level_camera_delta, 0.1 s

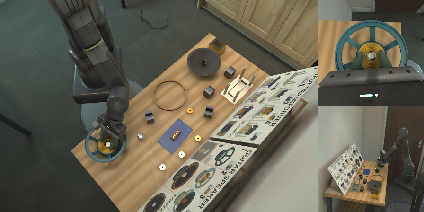R -245 943 279, -34 83 -44, -79 0 61, 44. Camera 996, -3 91 42, 100 4 0

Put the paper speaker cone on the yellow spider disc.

R500494500
